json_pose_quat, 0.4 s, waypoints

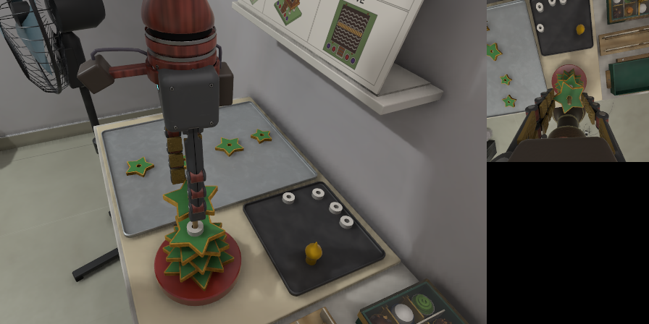R 591 -107 192, -1 1 -100, -13 -99 -1, 59. Camera 518 -402 497, 34 68 -65, 91 -41 4
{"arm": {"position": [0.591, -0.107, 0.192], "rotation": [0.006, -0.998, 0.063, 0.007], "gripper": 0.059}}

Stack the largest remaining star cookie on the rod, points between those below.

{"arm": {"position": [0.591, -0.107, 0.144], "gripper": 0.072}}
